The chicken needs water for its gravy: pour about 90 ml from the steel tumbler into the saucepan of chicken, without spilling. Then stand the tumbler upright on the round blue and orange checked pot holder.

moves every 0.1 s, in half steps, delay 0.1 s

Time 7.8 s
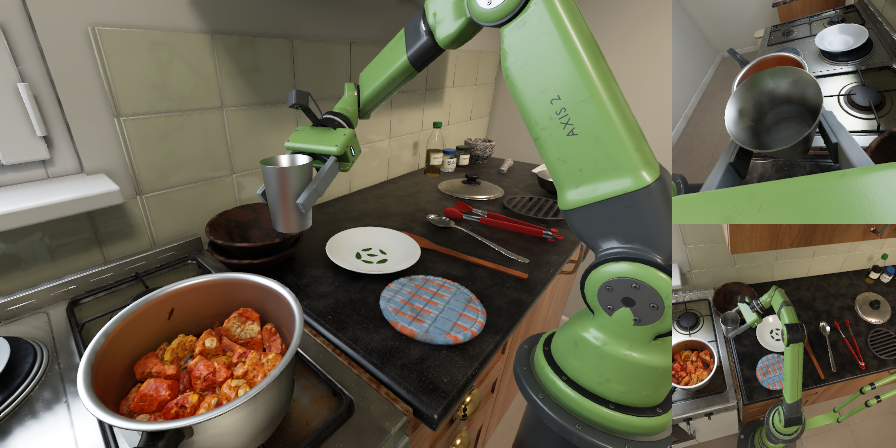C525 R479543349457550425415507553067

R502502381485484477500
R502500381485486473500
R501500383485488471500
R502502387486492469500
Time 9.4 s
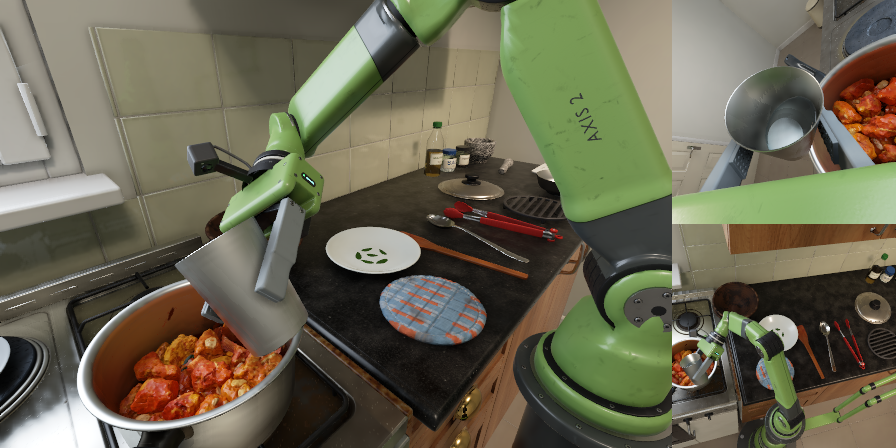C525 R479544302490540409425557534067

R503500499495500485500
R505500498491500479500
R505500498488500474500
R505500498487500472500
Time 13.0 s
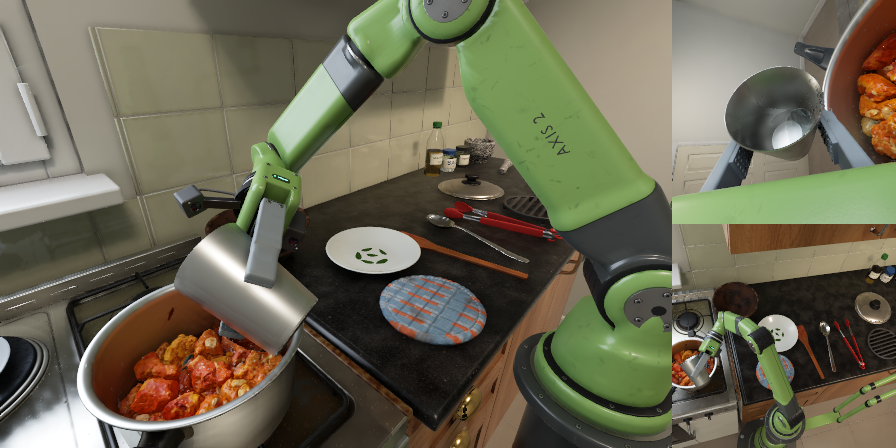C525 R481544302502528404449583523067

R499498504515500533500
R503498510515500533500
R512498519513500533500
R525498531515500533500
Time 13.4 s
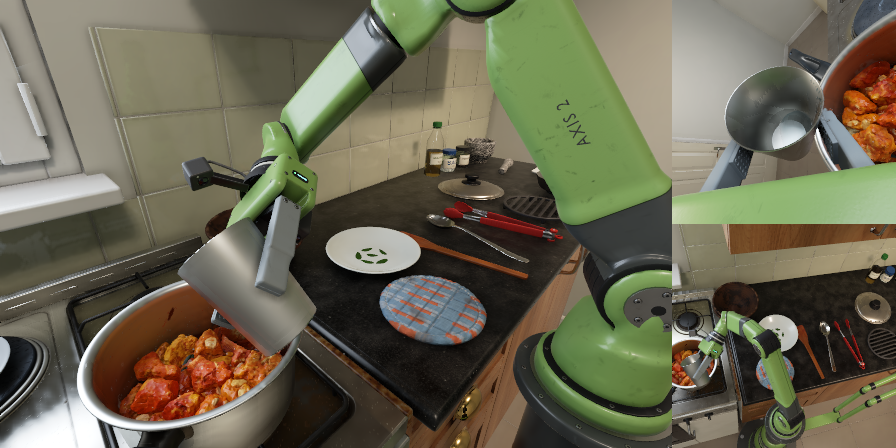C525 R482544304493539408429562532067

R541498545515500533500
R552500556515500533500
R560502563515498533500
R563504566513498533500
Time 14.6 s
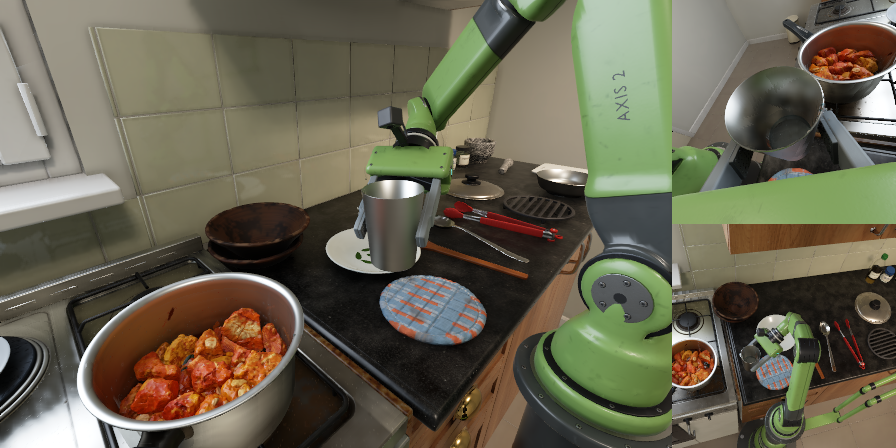C525 R518549342464550421410504544067

R567546559
R563556555
R552570545500502500500
R541582534
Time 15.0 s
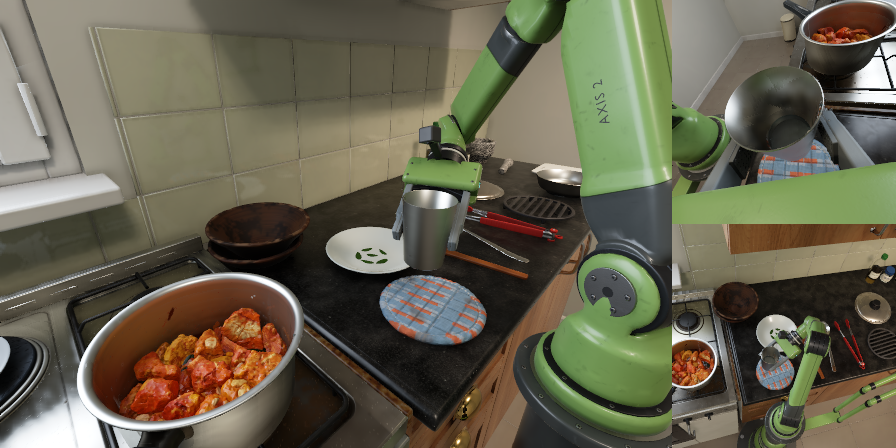C525 R532559353461550422410500545067

R528582521
R515574512
R506556507
R503540503
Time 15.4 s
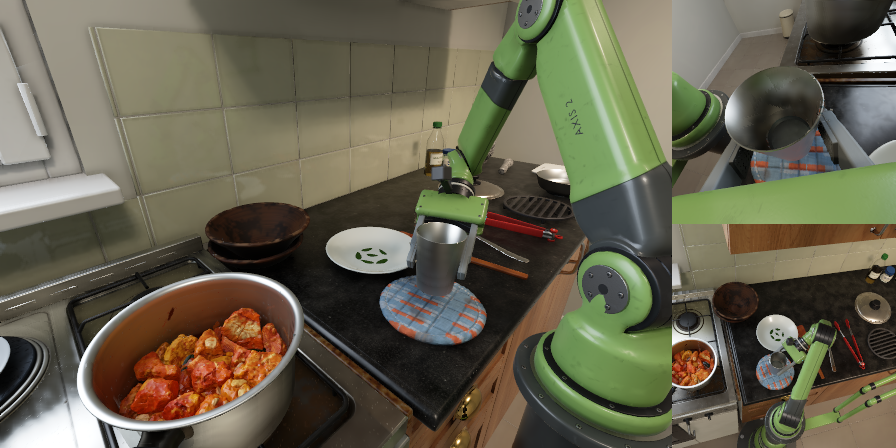C525 R537576357461550423411500545067

R499520502
R500508500
R500502500
hold
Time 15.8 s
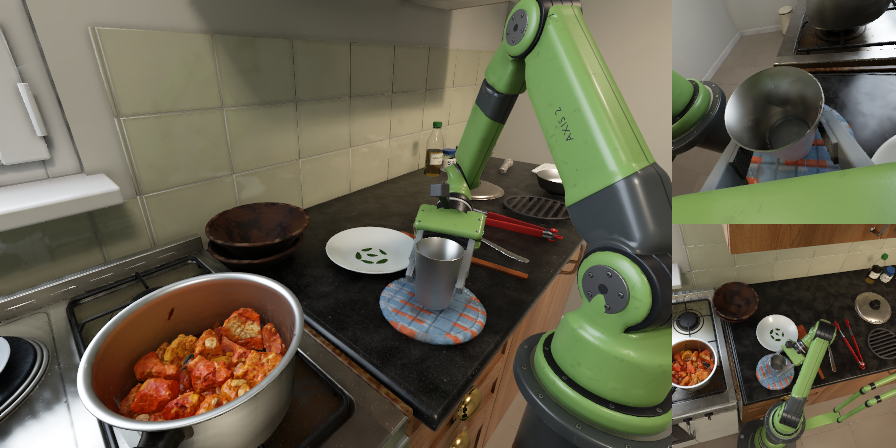C525 R537579358461550423411500545067

hold
hold
hold
hold
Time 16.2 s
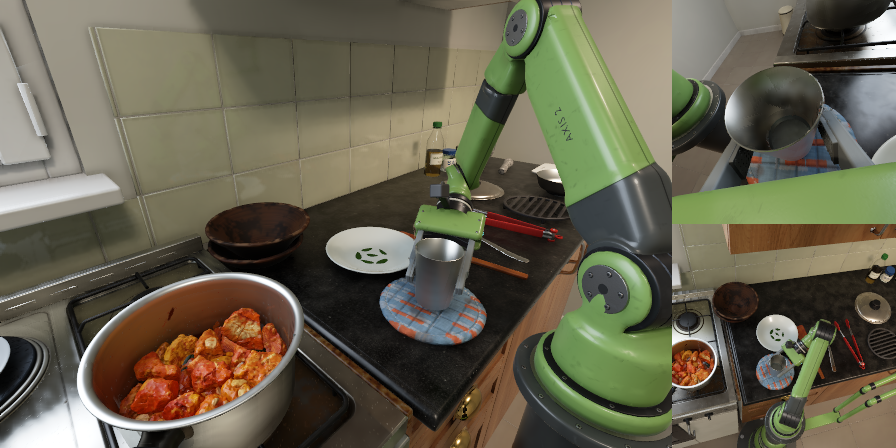C525 R537579358461550423411500545067

hold
hold
hold
hold
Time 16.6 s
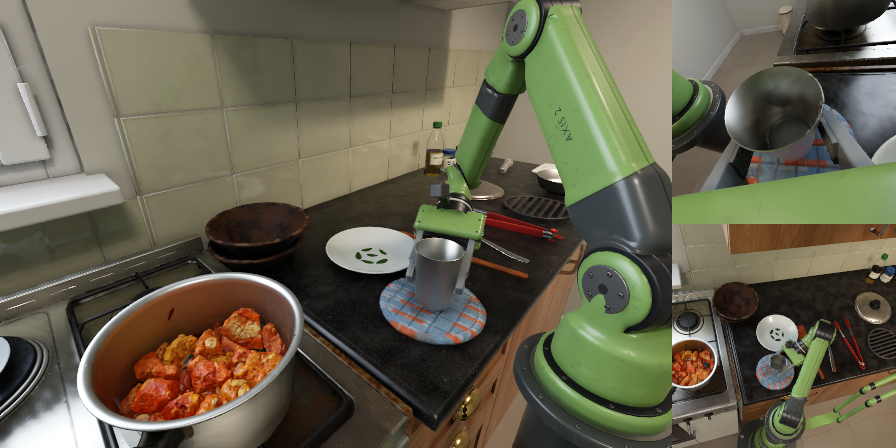C525 R537579358461550423411500545067

hold
hold
hold
hold
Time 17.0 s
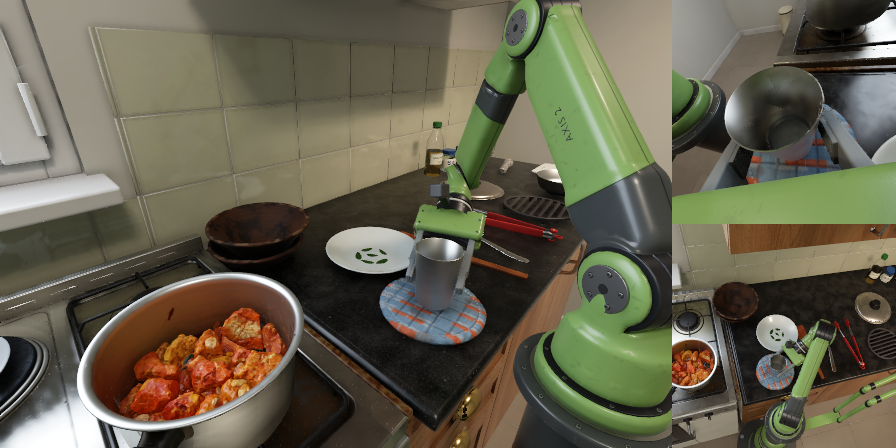C525 R537579358461550423411500545067

hold
hold
R500502500
R500506500
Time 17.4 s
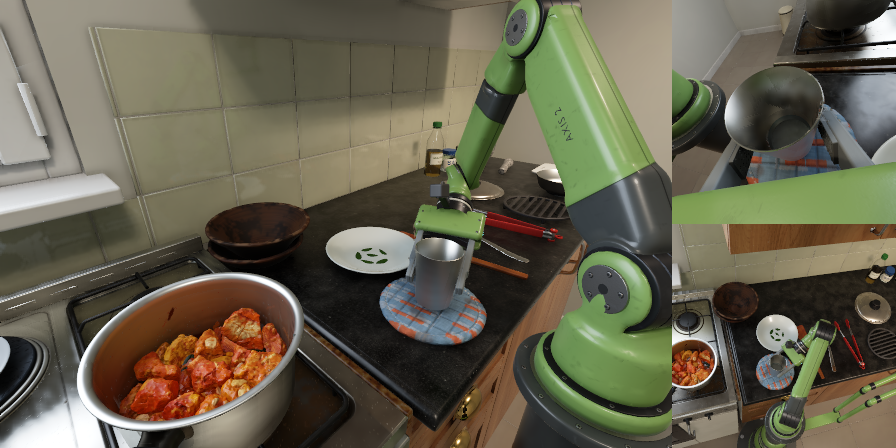C525 R537579358461550423411500545067

R500508500
R500508500
R500506500
R500506500
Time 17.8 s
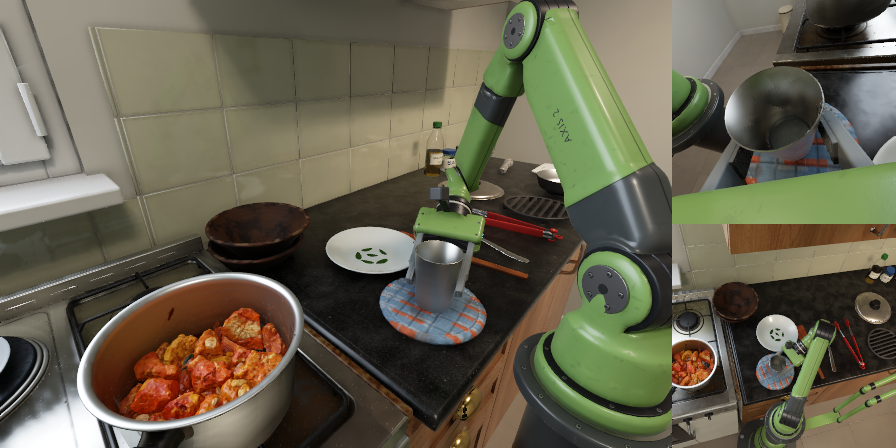C525 R537581358461550423411500545067

R500508500
R500500500
hold
R500498500
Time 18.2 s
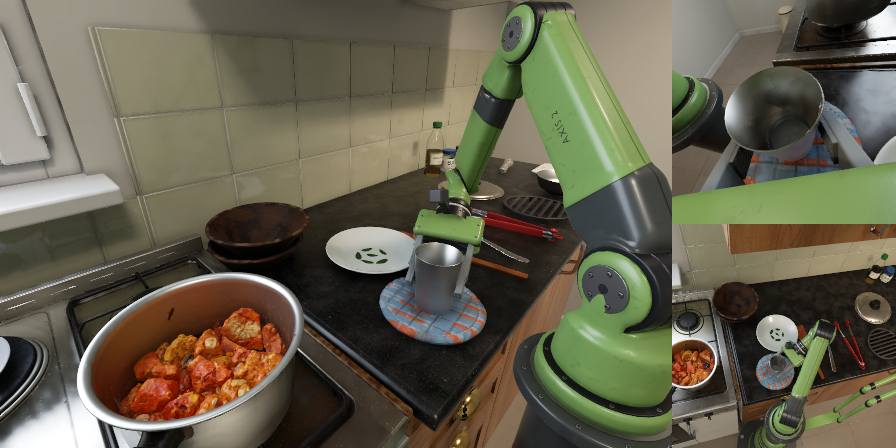C525 R537581358461550423411500545067

hold
hold
hold
hold
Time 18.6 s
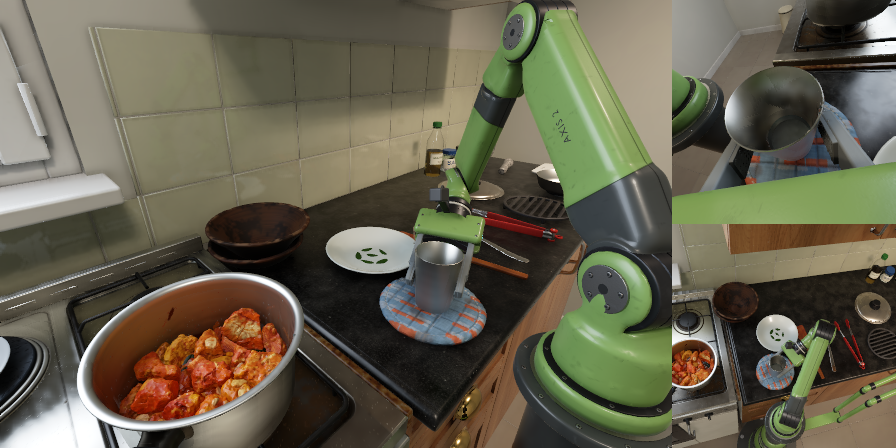C525 R537581358461550423411500545067

R500502500500500500520
hold
R500500500
hold
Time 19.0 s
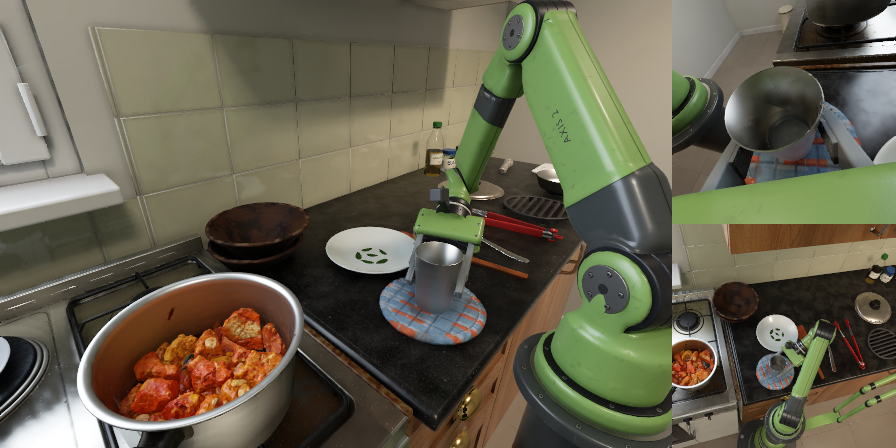C525 R537581358461550423411500545078

hold
hold
R500500500500500500517
R501498503
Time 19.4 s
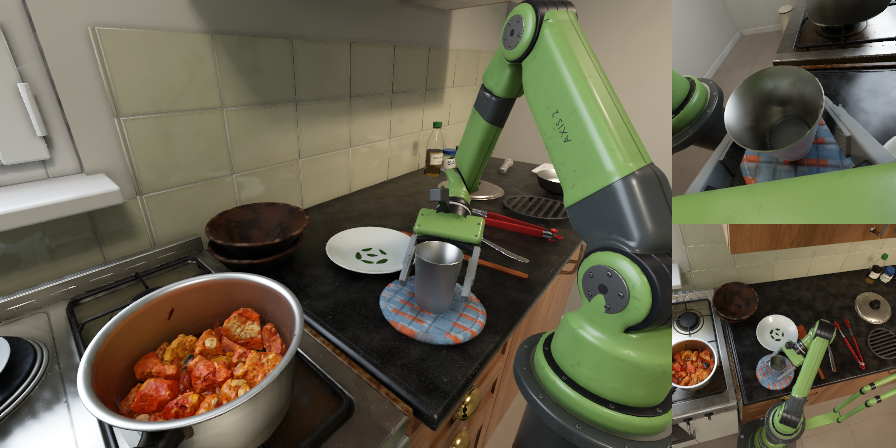C525 R537581358461550423411500545089

R504494508
R511482523
R520470537
R523456547
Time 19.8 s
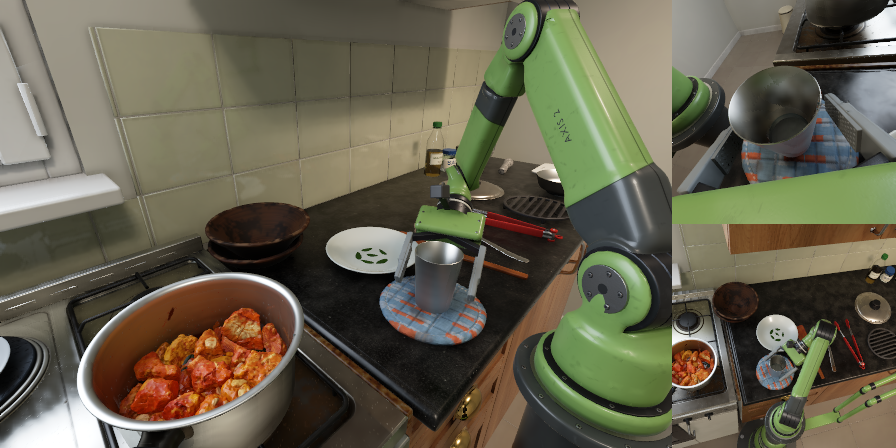C525 R539578361461550423411500545104

R525444548
R523436543
R518432537
R513436528
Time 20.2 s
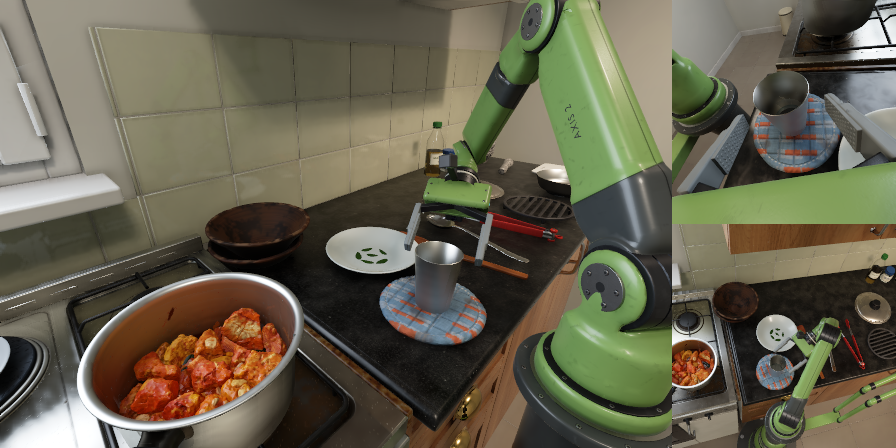C525 R544565371461550423411500545104

R510444519
R505460510
R500478504
R499490502
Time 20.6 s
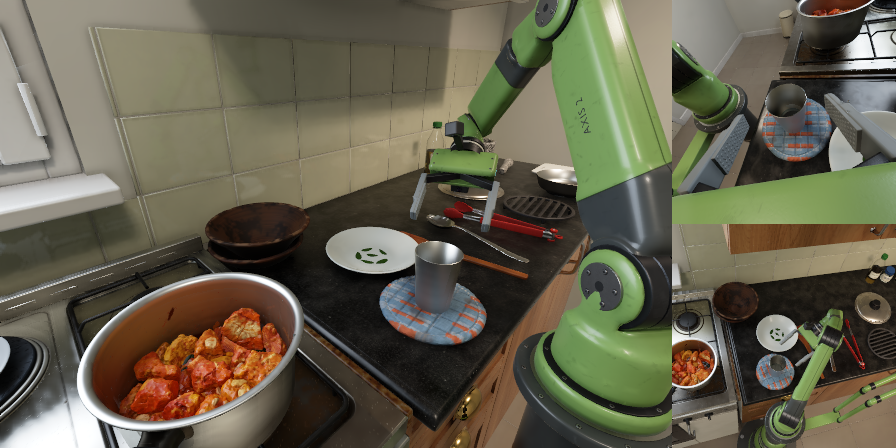C525 R545556374461550423411500545104

hold
hold
hold
hold
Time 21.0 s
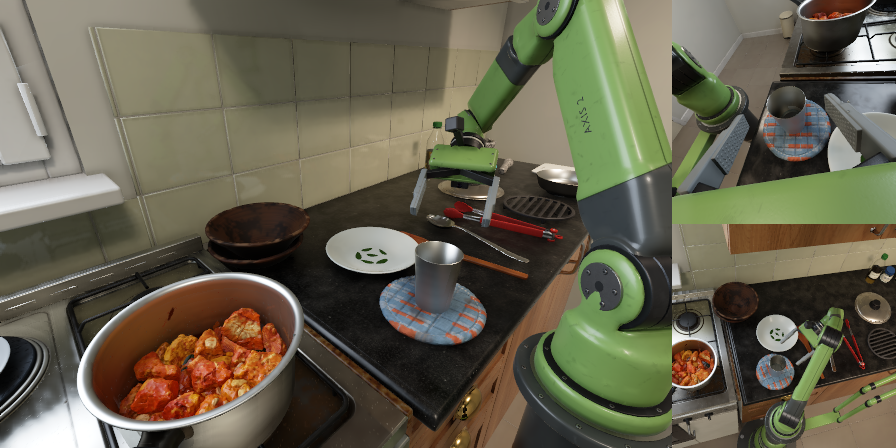C525 R545555374461550423411500545104

hold
hold
hold
hold
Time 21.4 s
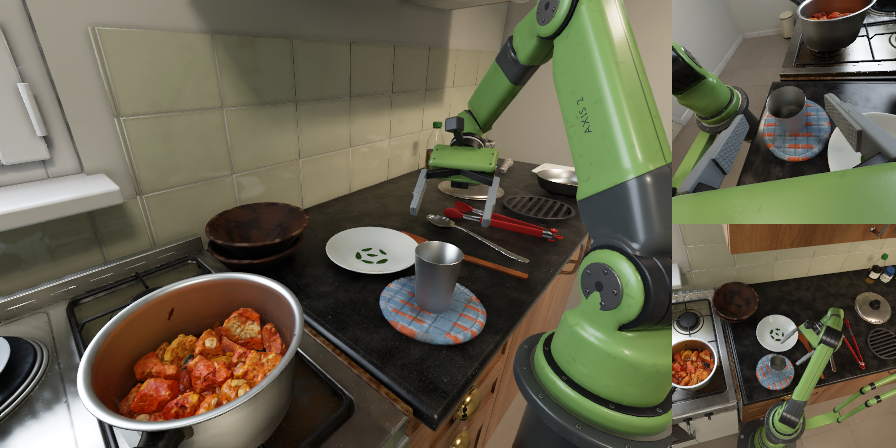C525 R545556374461550423411500545104

hold
hold
hold
hold
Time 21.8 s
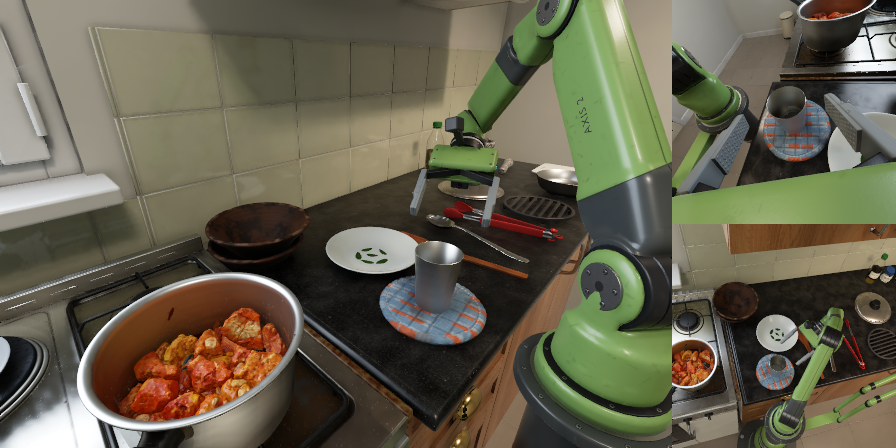C525 R545556374461550423411500545104

hold
hold
hold
hold
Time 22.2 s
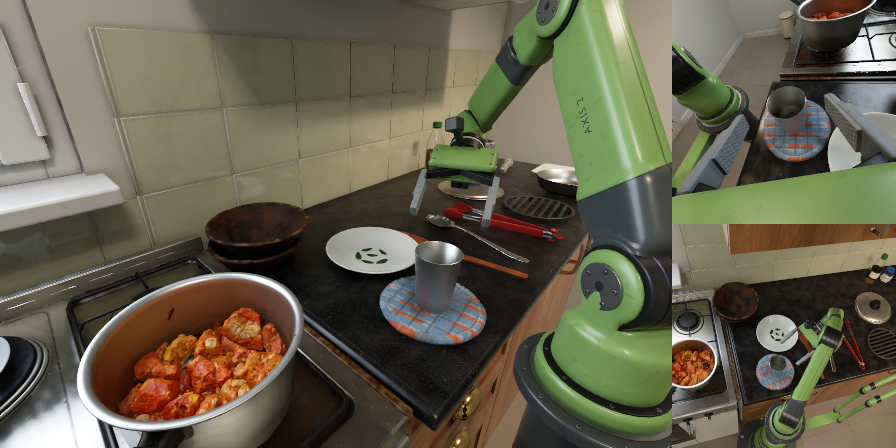C525 R545556374461550423411500545104

hold
hold
hold
hold
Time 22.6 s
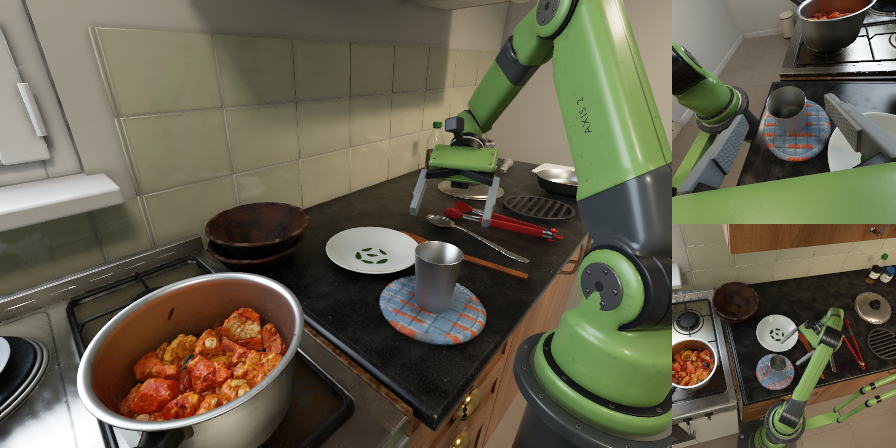C525 R545556374461550423411500545104

done
